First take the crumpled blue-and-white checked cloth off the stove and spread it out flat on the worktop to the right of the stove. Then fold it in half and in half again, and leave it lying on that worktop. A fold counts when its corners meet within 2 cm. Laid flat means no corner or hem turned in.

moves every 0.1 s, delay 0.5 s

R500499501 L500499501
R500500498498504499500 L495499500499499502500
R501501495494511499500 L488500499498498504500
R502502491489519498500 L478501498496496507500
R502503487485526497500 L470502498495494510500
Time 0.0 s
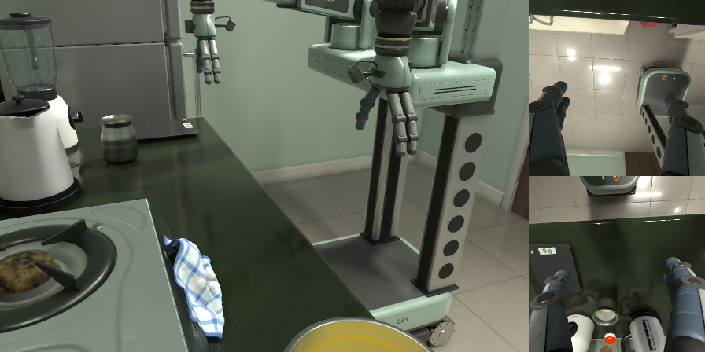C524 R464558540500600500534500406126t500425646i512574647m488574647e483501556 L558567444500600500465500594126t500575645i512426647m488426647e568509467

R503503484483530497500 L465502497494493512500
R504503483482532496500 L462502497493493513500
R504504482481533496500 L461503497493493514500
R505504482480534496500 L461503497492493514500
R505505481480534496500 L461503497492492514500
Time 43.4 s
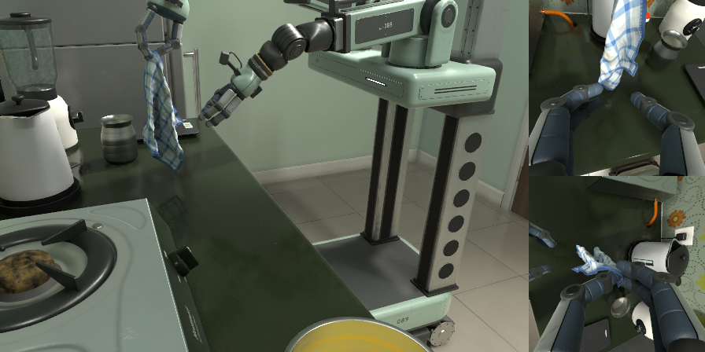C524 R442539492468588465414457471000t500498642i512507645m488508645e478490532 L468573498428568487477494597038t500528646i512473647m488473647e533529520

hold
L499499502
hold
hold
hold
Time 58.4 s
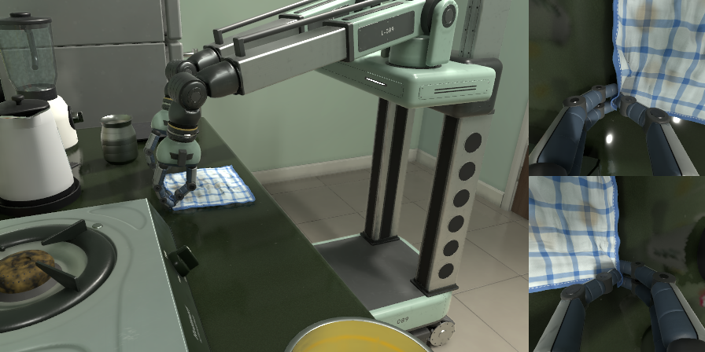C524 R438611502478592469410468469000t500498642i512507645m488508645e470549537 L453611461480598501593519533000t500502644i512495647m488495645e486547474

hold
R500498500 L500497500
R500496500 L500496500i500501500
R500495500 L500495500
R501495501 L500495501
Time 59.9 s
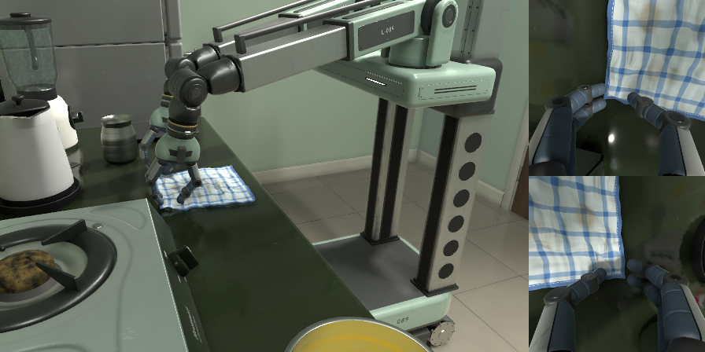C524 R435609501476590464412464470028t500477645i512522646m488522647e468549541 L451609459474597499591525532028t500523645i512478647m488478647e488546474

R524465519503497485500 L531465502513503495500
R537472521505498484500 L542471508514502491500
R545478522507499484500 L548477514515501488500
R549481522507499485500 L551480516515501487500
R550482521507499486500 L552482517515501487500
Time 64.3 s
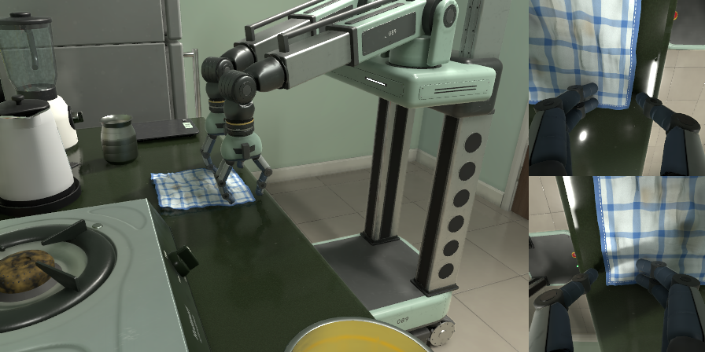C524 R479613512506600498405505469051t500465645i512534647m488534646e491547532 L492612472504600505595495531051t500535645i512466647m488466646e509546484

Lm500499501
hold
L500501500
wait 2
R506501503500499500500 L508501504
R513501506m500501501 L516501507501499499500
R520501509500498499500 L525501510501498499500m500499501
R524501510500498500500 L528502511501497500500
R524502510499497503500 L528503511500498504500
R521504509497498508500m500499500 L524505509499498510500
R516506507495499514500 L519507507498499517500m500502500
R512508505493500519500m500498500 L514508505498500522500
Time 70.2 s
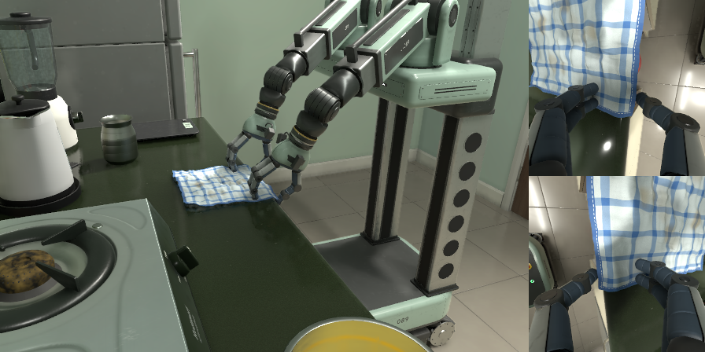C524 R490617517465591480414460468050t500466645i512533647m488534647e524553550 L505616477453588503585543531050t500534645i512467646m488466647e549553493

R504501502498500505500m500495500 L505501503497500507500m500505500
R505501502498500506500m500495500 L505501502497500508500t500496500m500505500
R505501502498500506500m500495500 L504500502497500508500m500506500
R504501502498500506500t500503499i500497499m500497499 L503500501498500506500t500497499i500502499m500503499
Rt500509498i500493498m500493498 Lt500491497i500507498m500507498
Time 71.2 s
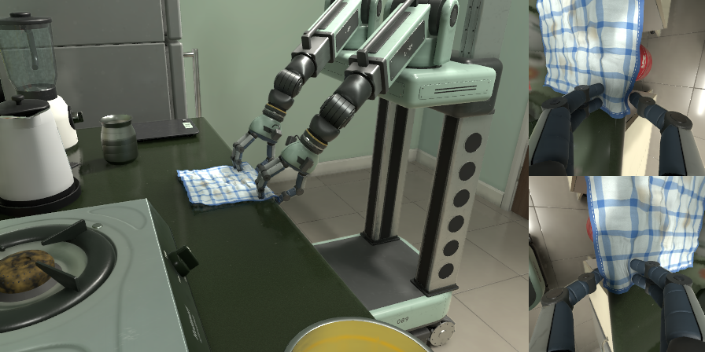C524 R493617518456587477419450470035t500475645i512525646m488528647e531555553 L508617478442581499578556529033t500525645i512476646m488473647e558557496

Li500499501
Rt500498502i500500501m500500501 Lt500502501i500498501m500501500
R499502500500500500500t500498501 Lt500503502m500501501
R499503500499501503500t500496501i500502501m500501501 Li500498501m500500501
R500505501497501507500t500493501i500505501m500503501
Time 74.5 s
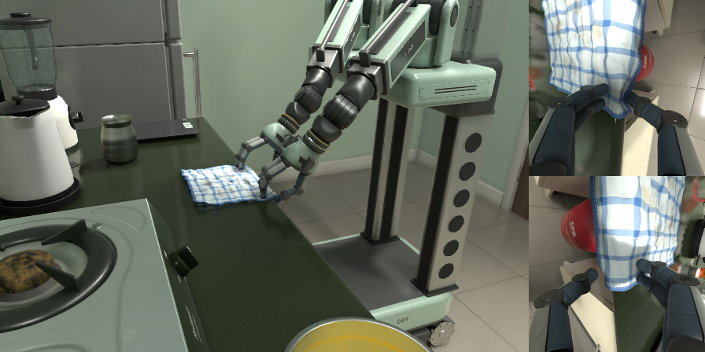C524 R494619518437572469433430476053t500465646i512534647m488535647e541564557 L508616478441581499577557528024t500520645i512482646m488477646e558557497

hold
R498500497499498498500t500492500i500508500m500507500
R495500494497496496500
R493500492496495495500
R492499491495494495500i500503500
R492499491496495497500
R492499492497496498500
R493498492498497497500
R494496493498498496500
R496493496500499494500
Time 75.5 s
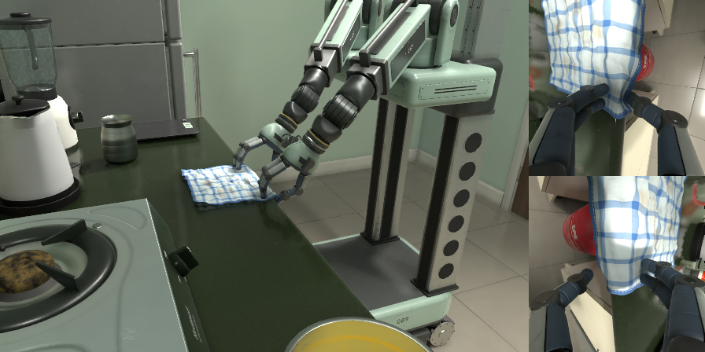C524 R493619516441573465431432475067t500458646i512541647m488541647e538564558 L508616478441581499577557528024t500520645i512482646m488477646e558557497

R499490499501499493500
R500488501503499492500
R500487502503500491500
R499487503504500490500 L499501501
R500487503505501490500
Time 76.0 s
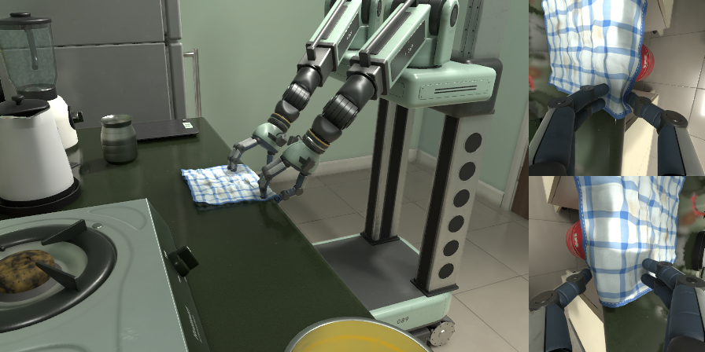C524 R490619513446574460429434474068t500457646i512542647m488542647e533562558 L508616478441581499577557528024t500520645i512482646m488477646e558557497

R500487503506501489500
R501488504506501490500
R500491503505501492500
hold
hold
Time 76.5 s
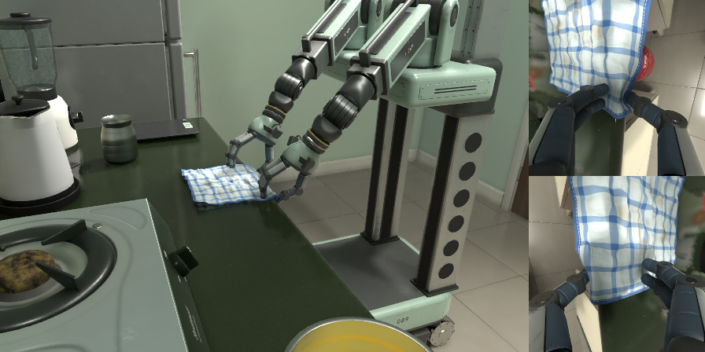C524 R490614513455581462422444472068t500457646i512542647m488542647e529555556 L508616478441581498577557528024t500520645i512482646m488477646e558557497

hold
hold
hold
R503504502498500503500
R506507503495499506500
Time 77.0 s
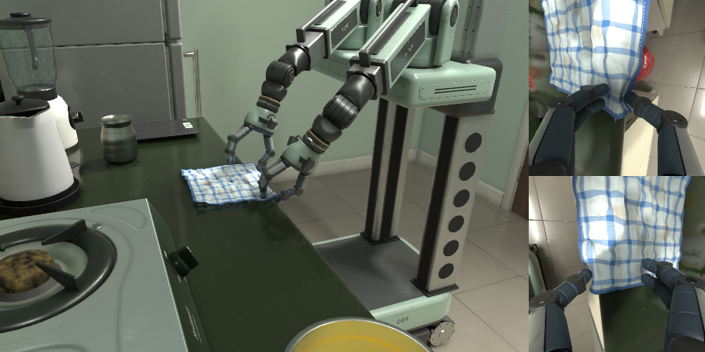C524 R491611515464588468416455469068t500457646i512542647m488542647e525550554 L508616478441581498577557528024t500520645i512482646m488476646e558557497

R509512504493498509500
R508513503491497511500
R507515502490496511500
R505515499490496511500
R503512495490495507500
R501508490491494504500
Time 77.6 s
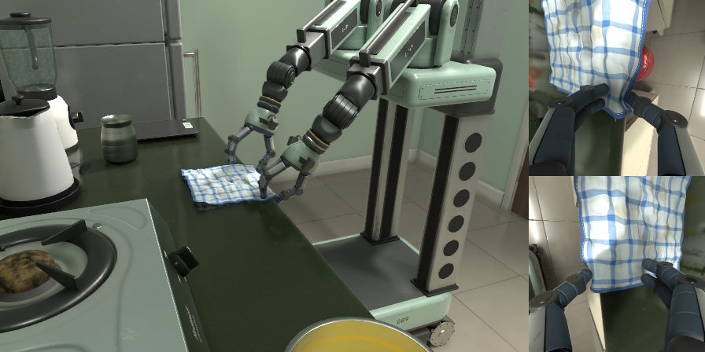C524 R492612515461586466418451470068t500457646i512542647m488542647e529553557 L508616478441581498577557528024t500520645i512482646m488476646e558557497

R499504487492494500500
R497501485493494499500
R497498485495495497500
R496494487496496495500
R496489491499498492500
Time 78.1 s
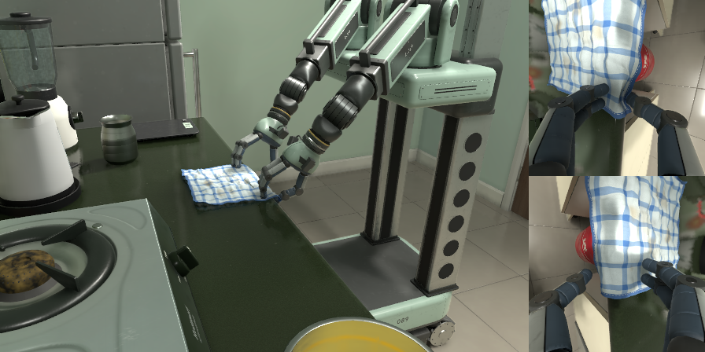C524 R494618514453575454427437473068t500457646i512542647m488542647e534562563 L508616478441581498577557528024t500520645i512482646m488476646e558557497

R496485494502499490500
R496483496505500488500
R496483498506500487500
R497488499505501490500
hold
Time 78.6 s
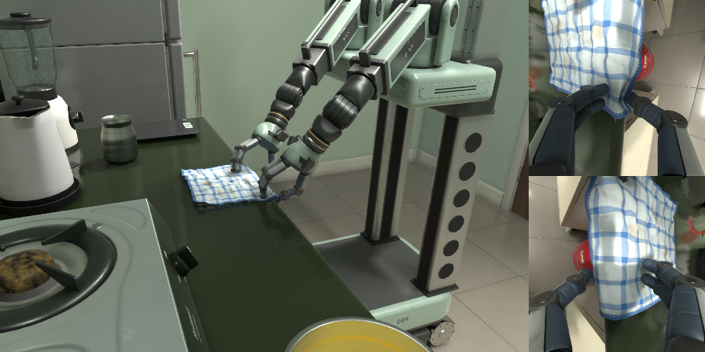C524 R493618509458572445427437473068t500457646i512542647m488542647e530562562 L508616478441581498577557528024t500520645i512482646m488476646e558557497

R500497500
R500498500500500499500
hold
hold
hold
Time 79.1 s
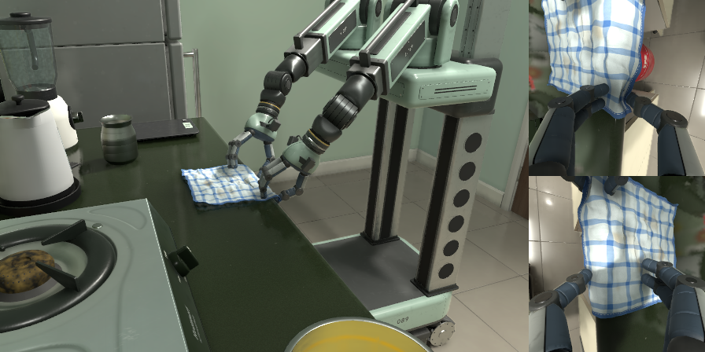C524 R492612507469580449419450470068t500457646i512542647m488542647e524554558 L508616478441581498577557528024t500520645i512482646m488476646e558557497

R502500505502501501500t500505500i500495500m500495500
R504500511504502502500
R507501515506503503500t500505500i500495500m500495500
R508501518507504504500t500502500i500499500m500499500
R507501518508505505500t500507499i500495499m500495499
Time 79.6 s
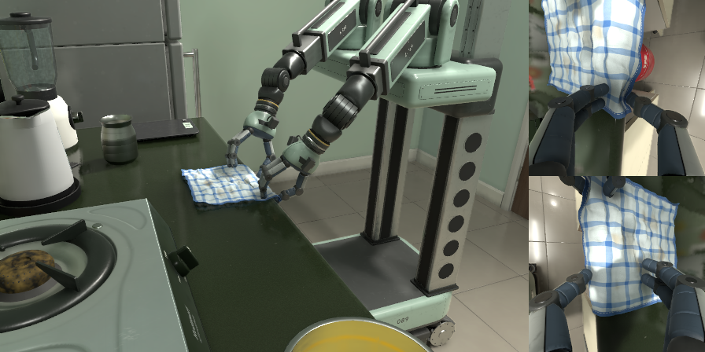C524 R492612507470581450418451470068t500457646i512542647m488542647e524554558 L508616478441581498577557528024t500520645i512482646m488476646e558557497

R506502518508506506500t500504500i500497500m500497500
R504505517509507507500t500509498i500492499m500492499
R502508515508507508500t500498500i500501500m500501500
R500512512506505507500
R499513508t500495501
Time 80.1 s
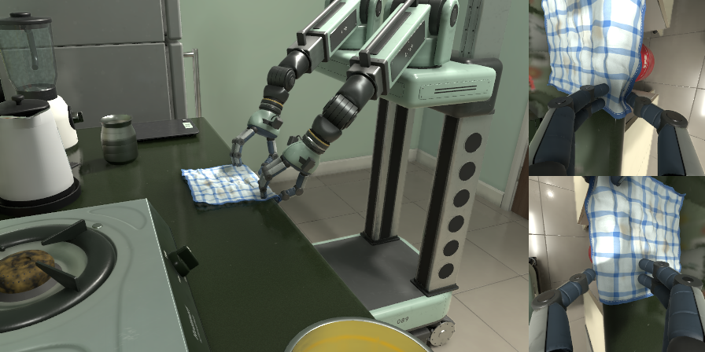C524 R495612513465583457419450470057t500463645i512537647m488537646e528553559 L508616478441581498577557528024t500520645i512482646m488476646e558557497

R499510504
hold
hold
hold
hold
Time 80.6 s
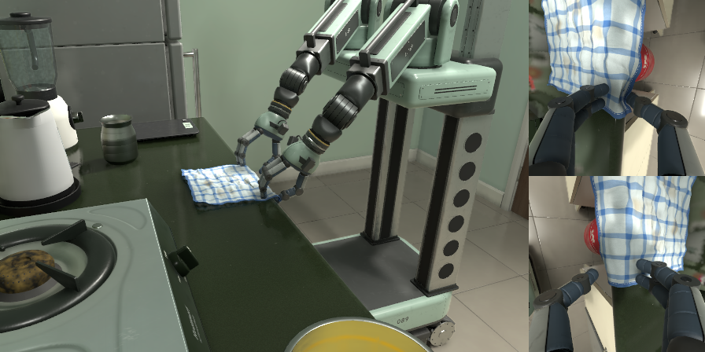C524 R495616519455583468421446471053t500464645i512535646m488535646e534556559 L508616478441581498577557528024t500520645i512482646m488476646e558557497

hold
R499500500
R499501500
hold
R499501500
R499501500
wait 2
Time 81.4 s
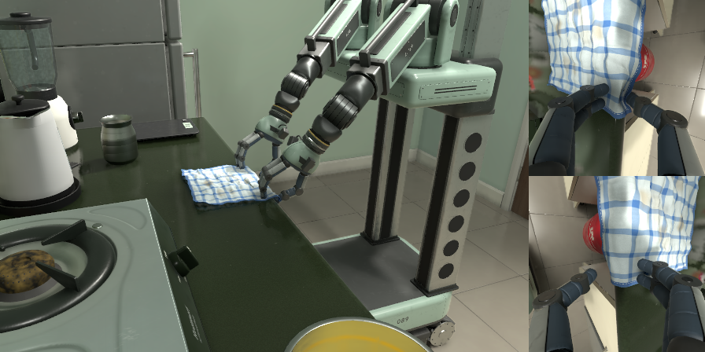C524 R495617519454583468421446471055t500464645i512536646m488535646e534557559 L508616478441581498577557528024t500520645i512482646m488476646e558557497

R499500500
hold
hold
hold
R499500500
hold
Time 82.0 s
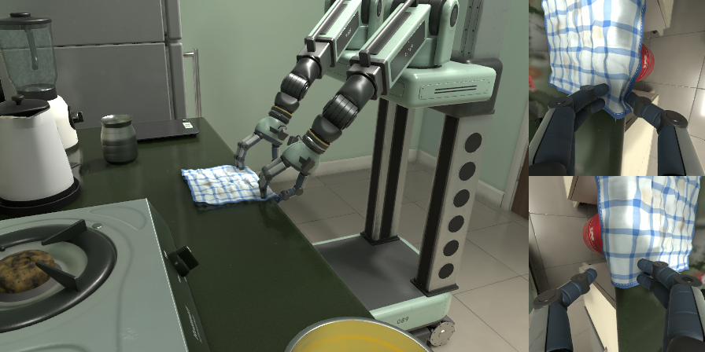C524 R495618519454583468421446471055t500464645i512536646m488535646e534558559 L508616478441581498577557528024t500520645i512482646m488476646e558557497

R499501499
hold
hold
Rm500500501
hold
hold
hold
R499501500m500498500
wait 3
R499500500m500498500
hold
Rm500497500
hold
hold
R497500500
R494500498m500497500
R490501497
R488501496
R487501496
R488501496
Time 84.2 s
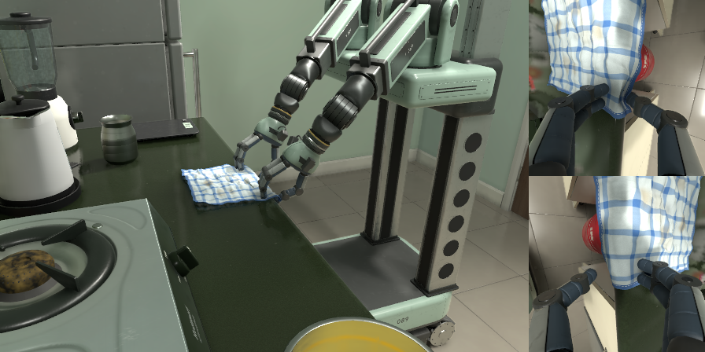C524 R495618518454583468421445471055t500464645i512536646m488536647e534558558 L508616478441581498577557528024t500520645i512482646m488476646e558557497

R491501497
R494501499
hold
Rm500498500
hold
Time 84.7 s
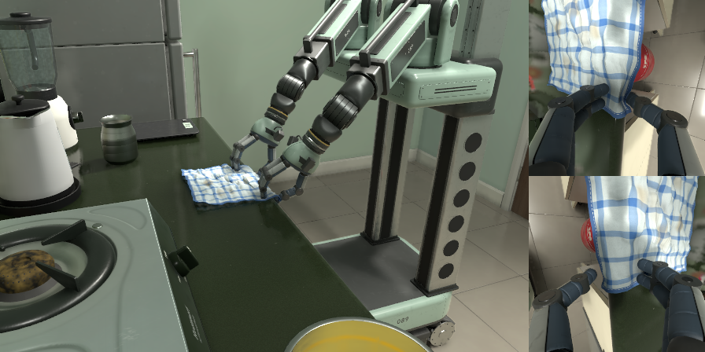C524 R491618517454583468421445471055t500464645i512536646m488535647e530558557 L508616478441581498577557528024t500520645i512482646m488476646e558557497

hold
R502501501
R506501503
R509501504m500499500
R510501504m500498500
R507500503
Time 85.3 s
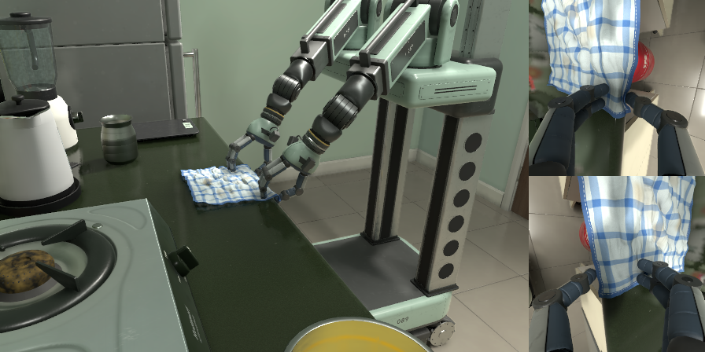C524 R490618517454583468422445471055t500464645i512536646m488535647e529558556 L508616478441581498577557528024t500520645i512482646m488476646e558557497

hold
Rm500497500
hold
Rm500496500
hold
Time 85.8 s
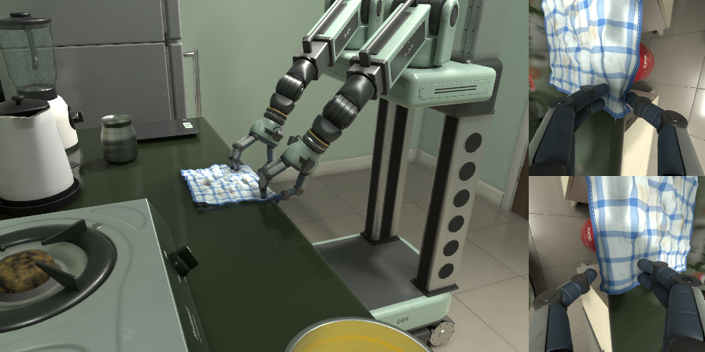C524 R493618518454583468421445471056t500464645i512536646m488537647e532558557 L508616478441581498577557528024t500520645i512482646m488476646e558557497

R499500500500500500500t500495500i500504500m500501500
R499501499498499503500
R499501498496499506500m500503499
R497501497493498508500
R495501496493497508500m500502500
R494501496494497506500
R492501496495498504500
R491500496497499502500
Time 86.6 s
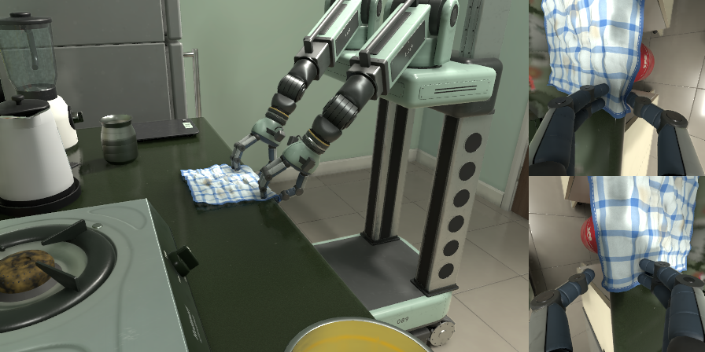C524 R493619518452581467423443471062t500459645i512539646m488538647e533559558 L508616478441581498577557528024t500520645i512482646m488476646e558557497

R491500497
R493500498
hold
hold
hold
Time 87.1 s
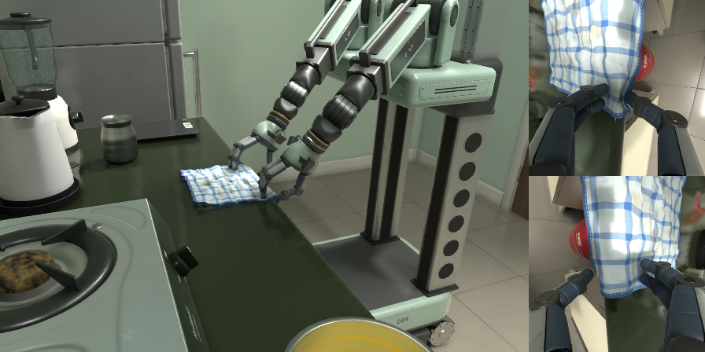C524 R490619516447574459429435474064t500459645i512539646m488540647e534562560 L508616478441581498577557528024t500520645i512482646m488476646e558557497

hold
Rt500494500i500507500m500507500
hold
hold
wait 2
Rt500499500
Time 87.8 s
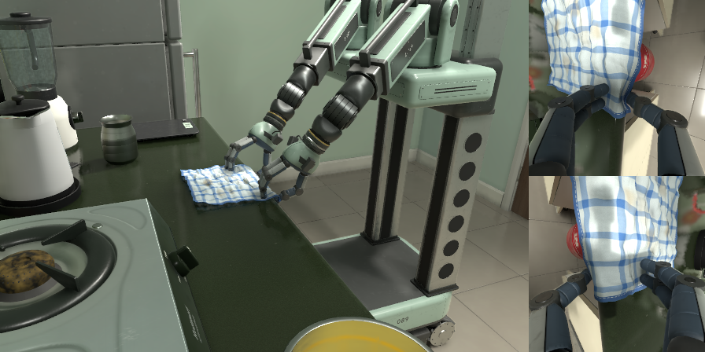C524 R489619515447574459429435474064t500459645i512539646m488540647e532563560 L508616478441581498577557528024t500520645i512482646m488476646e558557497

R499500500
R497501499499499500500
R496502499498498500500
R494502499
R494501498
R493500498
hold
R496499499
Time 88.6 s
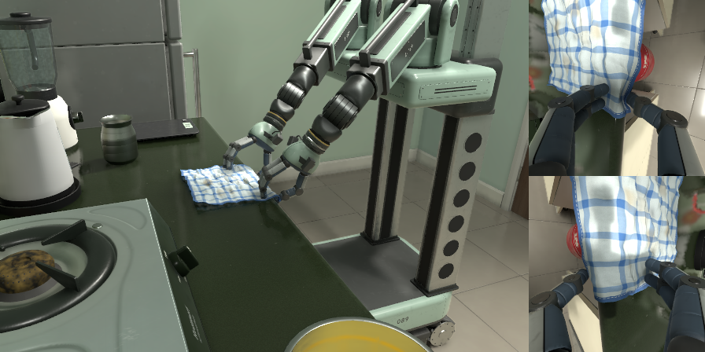C524 R488619515447574458429435474076t500453645i512546646m488546647e532563560 L508616478441581498577557528024t500520645i512482646m488476646e558557497

hold
hold
hold
R500498501
R501495501
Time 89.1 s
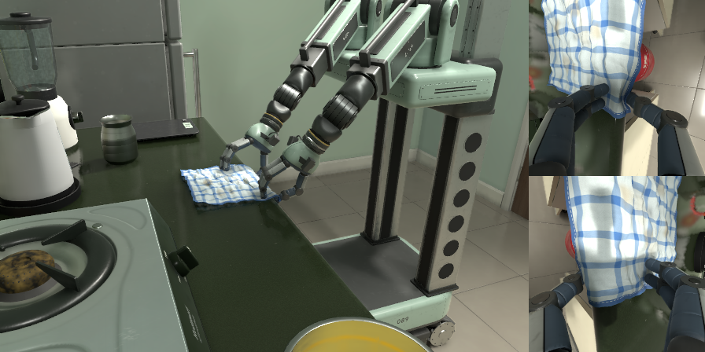C524 R486620514448573457429434474076t500453645i512546646m488546647e530564560 L508616478441581498577557528024t500520645i512482646m488476646e558557497

R504493502501501500500
R506492502
R507492503502502500500
R506491503
R506490502502502500500
R505490501502501499500
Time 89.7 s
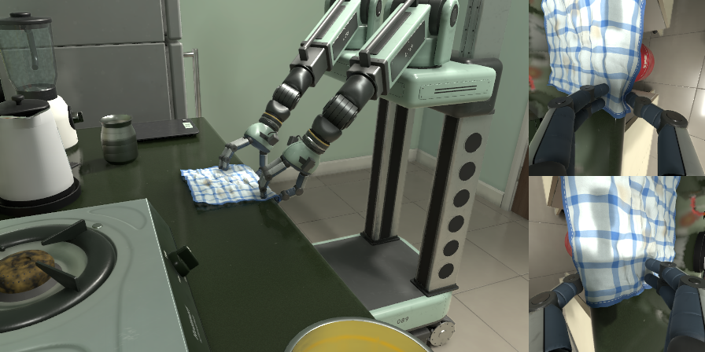C524 R486619514448573457429434474076t500453645i512546646m488546647e530563560 L508616478441581498577557528024t500520645i512482646m488476646e558557497

R504489501503501497500
R502489501504501496500
R501488501504502494500
R500488500505502493500
R499489500505502492500
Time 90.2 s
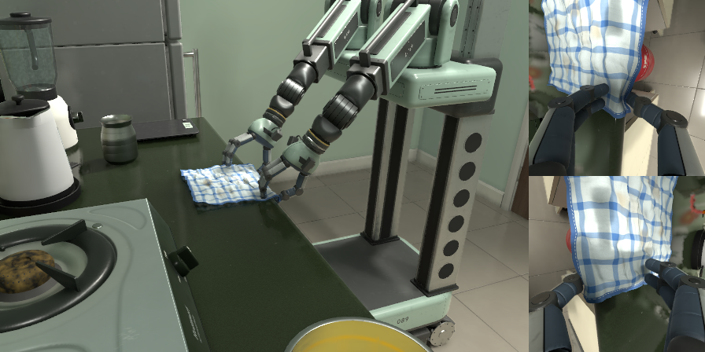C524 R489616515447574459429435474076t500453645i512546646m488546647e533560560 L508616478441581498577557528024t500520645i512482646m488476646e558557497

R498489499505501492500
R498492499
R498495499502500496500
R499498500
hold
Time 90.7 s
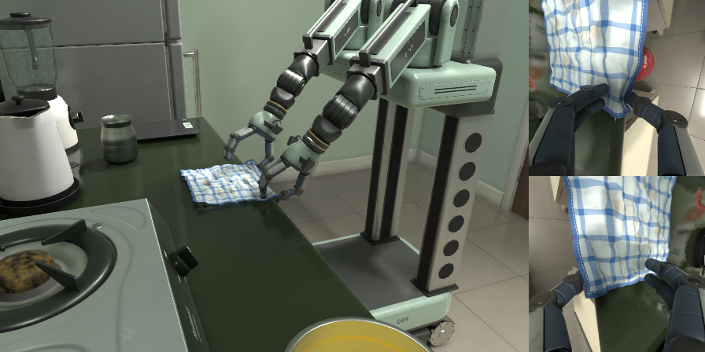C524 R490612516451580465424441472076t500453645i512546646m488546647e531553557 L508616478441581498577557528024t500520645i512482646m488476646e558557497

hold
hold
R500500501t500505500i500494500m500495500 L499499501t500497499i500502499m500504499
R501500502499500500500 L500497501501500498500t500495498i500503499m500505499
R502500502m500495500 L500496501501500497500t500495499
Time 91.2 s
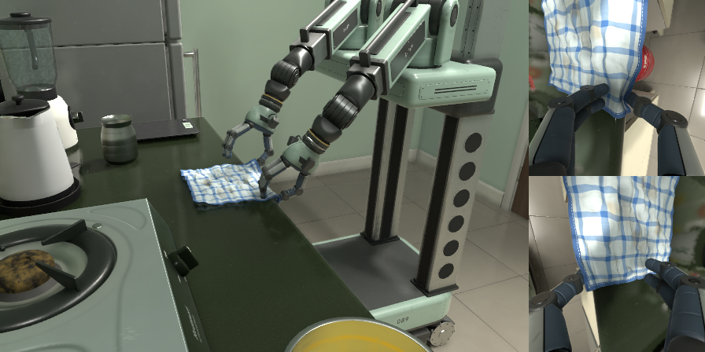C524 R489609515456584468420447471077t500453645i512546646m488546647e528550555 L508616478441581498577557528024t500520645i512482646m488476646e558557497

R502500502t500505500i500495500m500495500 L501494501501500496500
R502500501500500500500t500505500i500495500m500495500 L501494501m500503500
R502501501501500500500i500495500m500495500 L501493501501500497500t500498500i500502500m500503500
R502501501t500505500i500495500m500495500 L501494500501500497500t500497500i500503500m500503500
R502501501t500505500i500495500m500495500 L500493500502500497500t500499500i500502500m500502500
R502500501501501500500t500505500i500495500m500495500 L500493500502500497500t500499500i500502500m500502500
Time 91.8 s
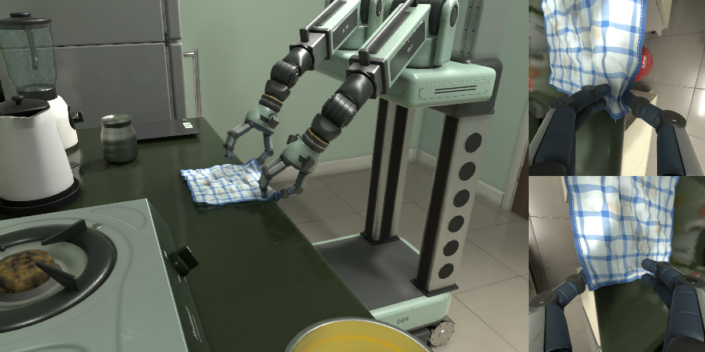C524 R490610516456584468420447471066t500458645i512540646m488541647e529551556 L508616478443582499578555529017t500516644i512484645m488480646e557555497

R502500501t500505500i500495500m500495500 L500493500501500497500t500499500i500502500m500502500
R502500501t500505500i500495500m500495500 L500494501501500497500
R502500501t500505500i500495500m500495500 L500494501501500497500t500498500
R502501502t500505500i500495500m500495500 Li500501500m500501500
R502501502501500499500t500505500i500496500m500495500 Li500501500m500501500
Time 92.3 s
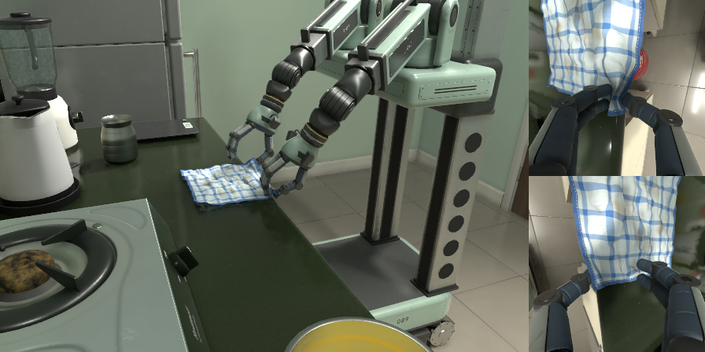C524 R491610516456584468420447471052t500465645i512533646m488534647e529551556 L508613478446584501581551530011t500513644i512486645m488483646e556553496

R502501501t500505500i500496500m500495500 Lt500499500i500502500m500502500
R502500501t500505500i500496500m500495500 Lt500499500
R502500501501501500500t500505500i500496500m500495500 Lt500498500
R502500501t500505500i500496500m500495500 Li500502500m500501500
R502501501t500505500i500496500m500495500 Lm500501500
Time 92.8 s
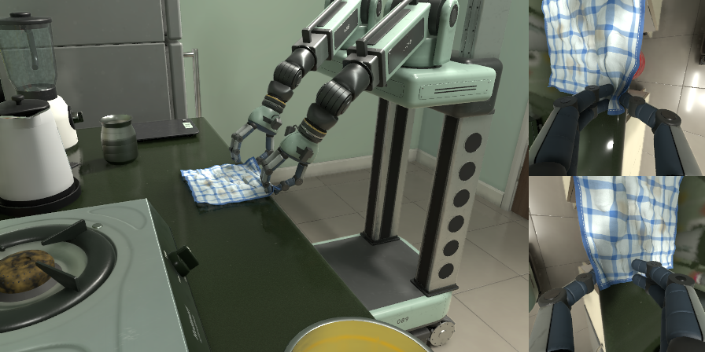C524 R492611516456584469420448471038t500472646i512526646m488527647e530551556 L509612478449586502582548530008t500512644i512488645m488485646e555550496

R502501501t500505500i500496500m500495500 Li500503500m500502500
Rt500505500i500496500m500495500 Lt500498499
R502500502501500499500t500505500i500496500m500495500 Lt500497499i500503499
R503500502t500505500i500496500m500495500
R503500502t500505500i500496500m500495500 Lm500501500
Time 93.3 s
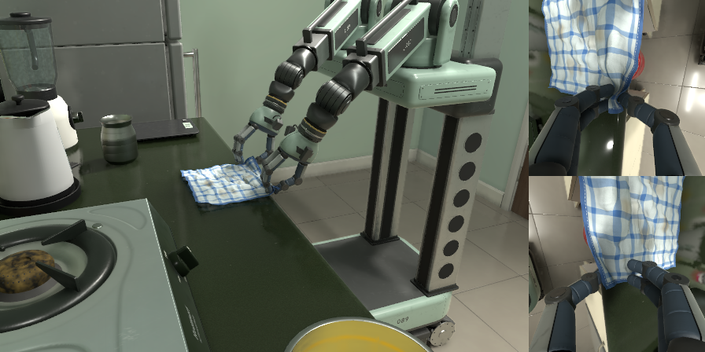C524 R492611517456585471419448471025t500479645i512521646m488521647e531551555 L509612478449586502582548530006t500511644i512489646m488487646e555550496

R503500501t500505500i500501500m500495500
R503500501501501500500t500505500m500495500 Li500504499
R503500501t500505500m500495500
R503500501t500505500m500495500
Rt500505500m500495500
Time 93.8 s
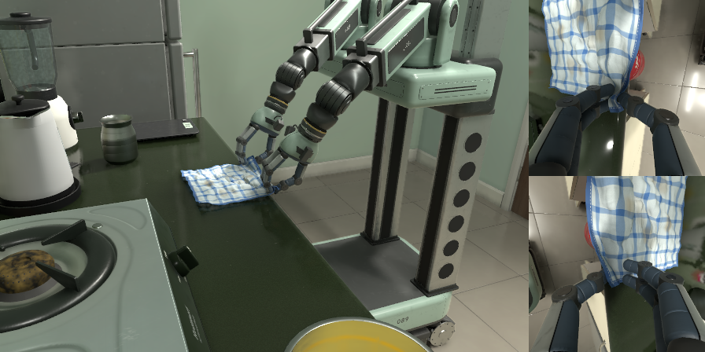C524 R493611517457586472419449470011t500486645i512515646m488514647e531551555 L509612478449586502582548530004t500510644i512489646m488488646e555550496

Rt500505500m500494500
R500499501t500505500m500494500
Rt500503499m500495499
Rt500506497i500496499m500494497
Rt500510495i500492498m500490495
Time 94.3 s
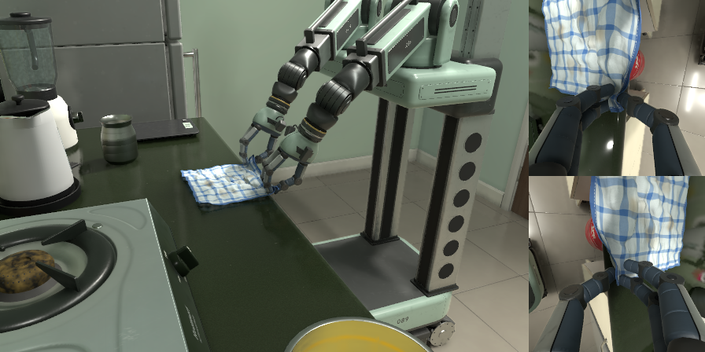C524 R495612517457586473419450471002t500494646i512517646m488507647e532551555 L509612478449586502582548530004t500510644i512489647m488489646e555550496

Rt500513493i500490497m500488494
Rt500512494i500493498
hold
hold
Rt500512494i500497499 Lt500497499m500501499
Rt500513493m500487494 Lt500496499i500505498
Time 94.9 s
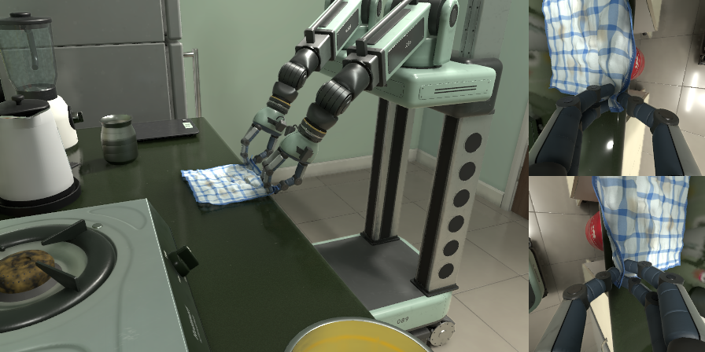C524 R495612518457586473419450471000t500496646i512513645m488506648e533551555 L509612478449586502582548530004t500510644i512489647m488489646e555550496

Ri500496499
hold
Lm500501500
L500498500
R498496500 L499495500
R497493500 L497492499
R496490499 L496490499
R495489499 L495489499
R495488498 L495488499
R495488499 L495488499
hold
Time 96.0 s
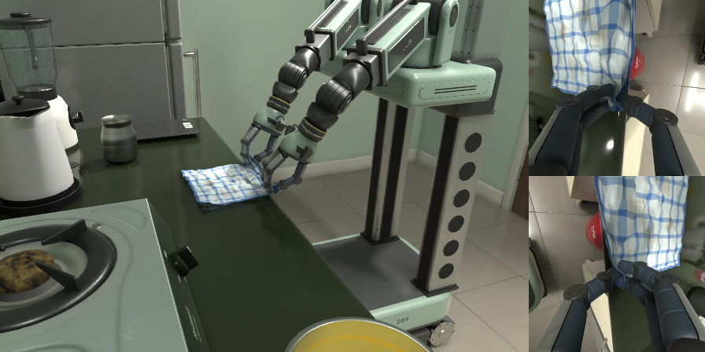C524 R494611517457586473419450471000t500497645i512510645m488506648e532551555 L508611478449586502582548530003t500509644i512489647m488490645e555550495

R498495500 L498495500
hold
hold
hold
R494488499502500496500 L495488499502501497500
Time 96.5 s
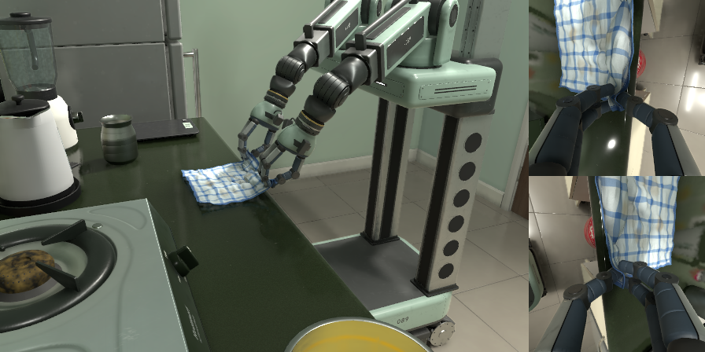C524 R493607517457586473419450471000t500497645i512510645m488506648e531547555 L507607478449586502582548530003t500509644i512489647m488490645e553547495

R489477497503500491500t500512494 L489478497504501493500
R481468494504499487500i500497499m500488495 L482469494506502490500
R475467492504499484500 L477468493507501487500
R469471490503498482500 L471471491507501485500t500497499
R464476489501498480500 L466476490507500483500
R460483488500498479500i500498499 L463482488506500481500
